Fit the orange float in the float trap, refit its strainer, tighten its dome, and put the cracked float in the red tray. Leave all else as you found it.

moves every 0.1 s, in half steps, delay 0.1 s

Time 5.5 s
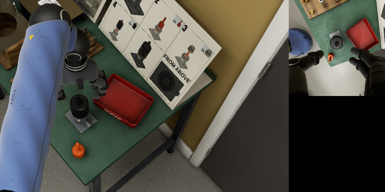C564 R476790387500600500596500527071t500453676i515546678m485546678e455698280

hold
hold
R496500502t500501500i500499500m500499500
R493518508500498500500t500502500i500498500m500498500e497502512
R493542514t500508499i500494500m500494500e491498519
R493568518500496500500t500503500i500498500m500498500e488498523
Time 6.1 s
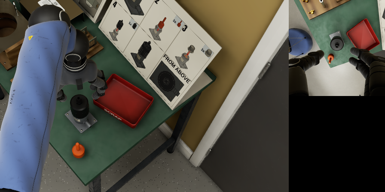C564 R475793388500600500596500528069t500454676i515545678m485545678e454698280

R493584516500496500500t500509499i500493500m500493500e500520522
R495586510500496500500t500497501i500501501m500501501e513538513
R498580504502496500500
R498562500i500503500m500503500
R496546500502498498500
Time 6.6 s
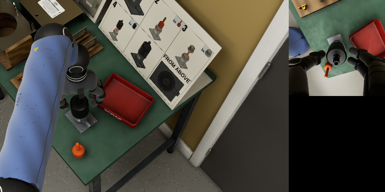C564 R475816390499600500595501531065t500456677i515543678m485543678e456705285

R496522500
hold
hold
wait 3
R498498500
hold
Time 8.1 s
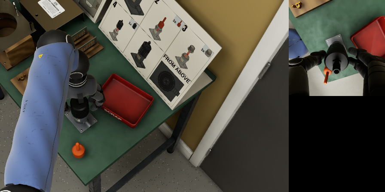C564 R475819390500600500597500525050t500463677i515535678m485536678e461714283

Rt500505499i500498500m500498500
R498498500500494498500t500516496i500494498m500493498
R496498500500462500500t500526493i500488496m500487496e483468509
R498498500500428500500t500527491i500484495m500483495e473448514
R500496500500406500500t500526492
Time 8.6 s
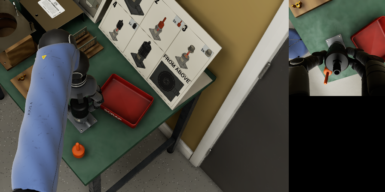C564 R475820390500600500591500541046t500464677i515533678m485533678e458709285

R500496502500398500500t500525492
R500496502500400500500e479466513
R502496502500406500500
R502496502500408500500e485482509
R502496502500402500500
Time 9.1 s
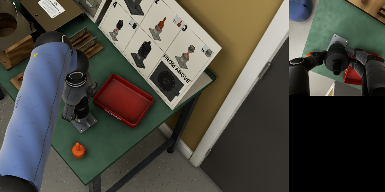C564 R475820390500600499527501596046t500464676i515532678m485533678e453700286

R502496502500394500500e477470512
R500496504500390500500
R500494504500390500500e469462518
R500494504502388500500
R500494504502386500500e462460521
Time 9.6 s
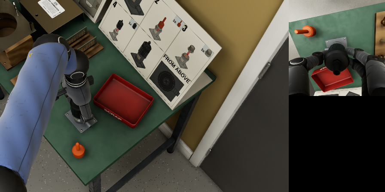C564 R475819389500600499444500583046t500464676i515532678m485533678e448693289

R500494504500386500500
R500494504500386500500
R498494506502386500500e458466527
R498494504502386500500
R498494504500384500500
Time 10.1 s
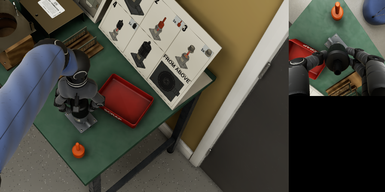C564 R475819389500600500400500495046t500465676i515533678m485534678e437682294

R496494504500384500500
R496492504502386500500e454474533
R496494502502388500500e456478533
R496492502500392500500e472490522
R496492502500398500500e493500510
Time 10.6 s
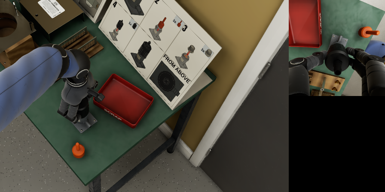C564 R475819390500600500464500407046t500465676i515533678m485534678e423673302

R496492502500400500500e504504502
R496492500500400500500e504504500
R496492500500402500500e504506500
R498492500500402500500e504506502
R498492500500402500500e504506502
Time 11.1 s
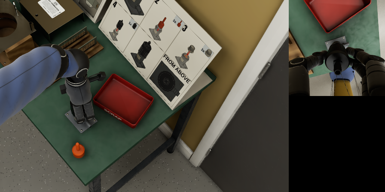C564 R475819390500600500551500414046t500465676i515533678m485534678e423673302

R498492500500402500500e504506502
R498492500500402500500e504506502
R500492500500402500500e504506502
R500492500500402500500e504506502
R500492500500402500500e506506502
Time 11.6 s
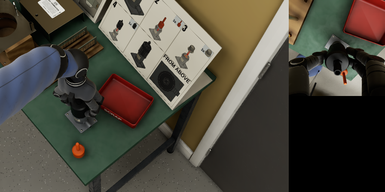C564 R475819390500600500599500488046t500465676i515533678m485534678e423673302

R500492500500406500500e506506502
R502492500500428500500e504506502
R502492500500464500500e504506504
hold
hold
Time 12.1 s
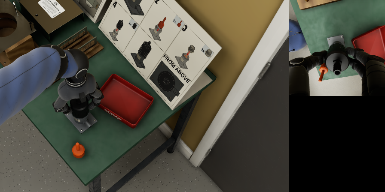C564 R474819390500600500589500547046t500465676i515533678m485534678e423673302

hold
R502494500t500512497i500492498m500491498
R502496500t500499500i500499500m500499500
Rt500499500i500502500m500502500
R500498500500506500500t500498500i500503500m500503500
R498498500500534500500t500498500i500504500m500505500e535524484
R498498500500566500500t500494500i500508500m500508500e554536472
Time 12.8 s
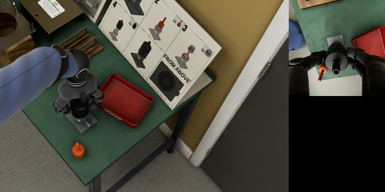C564 R475819390500600500590500543052t500461677i515535678m485536678e426674300

R500500500500592500500m500506500
R498498500498606500500t500497500
R494498500498612500500
R496498502500612498500
R498498502500602498500e533534490
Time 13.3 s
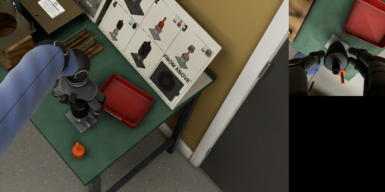C564 R475819390500600500594500465063t500456677i515542678m485542678e436681294

R498498502498592500500
R496498502498592500500
R496500500500602500500
R498500500500608500500
R498498500500610500500e530544494
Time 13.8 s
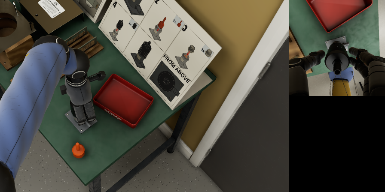C564 R475819390500600500519500402064t500456677i515542678m485542678e448692288

R496498502498608498500
R496496502498608498500
R498498502500606500500
R498500502500604500500
R496500502498604500500e520542501
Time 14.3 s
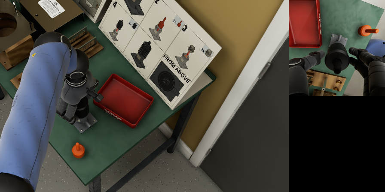C564 R475819390500600501428500430064t500456677i515542678m485542678e455703285

R498498502498602500500
R498496502500602500500
R496500500500602500500
R498498500498602500500e512536503
R496498502498602500500
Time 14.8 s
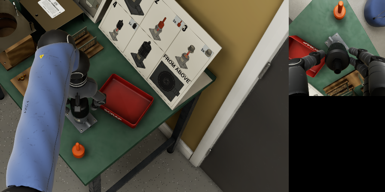C564 R475819390500600501400500509064t500456677i515542678m485542678e459711283

R496498502498604498500
R496500502500604500500e512534503
R498498502500602500500
R498498500500602500500
R496498500500600500500
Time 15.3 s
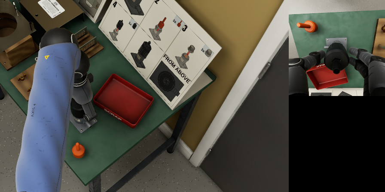C564 R475819390500600500457500590064t500456677i515542678m485542678e463720283

R498498500500598500500e504518506
R498498502498598500500e497506508
R496496504498598498500e495500508
R496498502500598498500e497500508
R498498500500598500500e500504502
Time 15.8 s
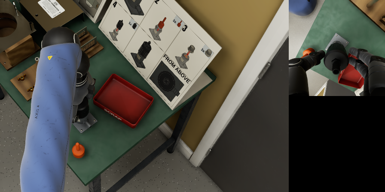C564 R475819390500600500545500589064t500456677i515542678m485542678e463722283

R500498500500596500500e496492502
R498498500500590500500e488466505
R496496502500570500500e481452507
R496496500500538500500
hold
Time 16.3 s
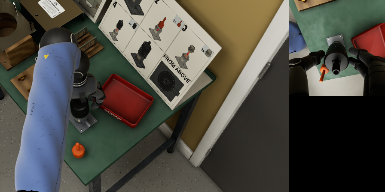C564 R475819390500600500594500533064t500456677i515542678m485542678e460714284

hold
hold
R498498502500508498500t500507500i500494500m500493500e494492506
R498498502500516498500t500512500i500488500m500488500e498500506
R498496502500512500500t500512500i500488500m500488500
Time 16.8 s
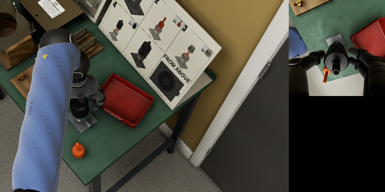C564 R475819390500600500596500528057t500459677i515539678m485539678e460713284

R498498502500498500500t500499500i500488500m500488500
R500498502500464500500t500506498i500499499m500497499
R498498502500428500500t500516495i500494497m500492497
R496498502500406500500t500526492i500488496m500487495e485474507
R498496500500398500500t500527492i500485496m500484495
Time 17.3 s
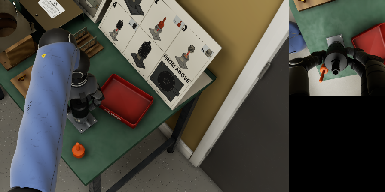C564 R475819390500600500587500549047t500462677i515532678m485532678e460712284

R498494502500396500500e481466511
R500494502500396500500m500483495
R500494502500394500500e477464512
R500494502500394500500
R500494502500392500500e473462516
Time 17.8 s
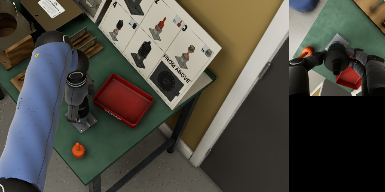C564 R475819390500600500512500599046t500464676i515532677m485532678e455702285

R500494502500392500500
R500494502500392500500e469462520
R500494502500390500500
R500494504500390500500
R500494504500388500500e462462523
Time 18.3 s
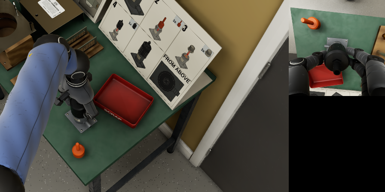C564 R475819390500600500418500557046t500464676i515532677m485532678e446690289

R500492504500386500500
R498492504502386498500
R498492502502386500500i500483495m500482495e458464525
R498492502502386500500e452464531
R498492504500386498500
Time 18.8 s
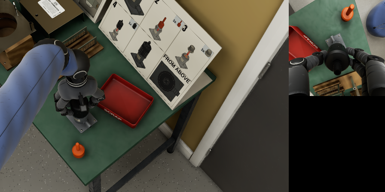C564 R475819390499600500405499467046t500465676i515532678m485533678e437681294

R498492502500386498500
R498492502500390500500
R498492502502396500500
R498492500502400500500e481492515
R498492500500402500500e495500508
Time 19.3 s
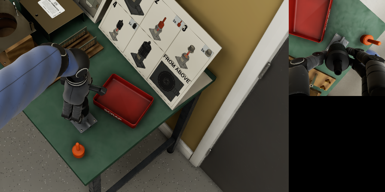C564 R475819390500600499478499402046t500465676i515533678m485533678e424674301

R500492500500402500500e504504502
R500492500502402500500e504504500
R500490500502402500500e504506500
R500490500500402500500e506506500
R500490500500402500500e506506500
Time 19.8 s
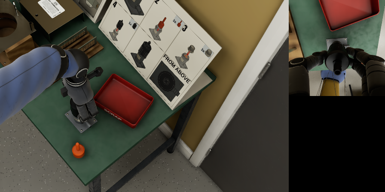C564 R475819390500600500570500429046t500465676i515533678m485533678e423673302

R500490500500402500500e506506500
R500490500500402500500e504506500
R502490502500402500500e506506502
R502490502500404500500e504506502
R502490502500408500500e504506502
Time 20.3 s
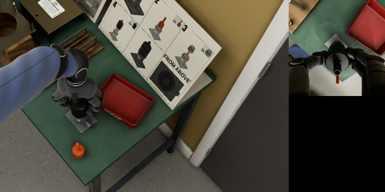C564 R475819390500600500599500511046t500464677i515532678m485533678e423673302

R502490502500438500500e504506502
R502490502500474500500
hold
hold
R502494502t500521494i500486496m500485496
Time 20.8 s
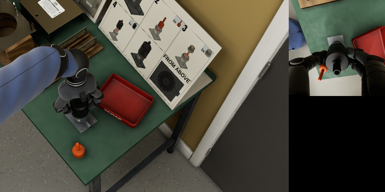C564 R475819390500600500588500547046t500463677i515532677m485532678e423673302

R502496502t500509498i500494499m500494499
R500496502t500499500i500501500m500501500
R500496502500508500500t500499500i500502500m500502500
R500498502500534500500t500498500i500503500m500503500e529520488
R498498500500566500500t500498500i500504500m500504500e552532472
R498498500500594500500t500494499i500508500m500508500
R498500500500608500500
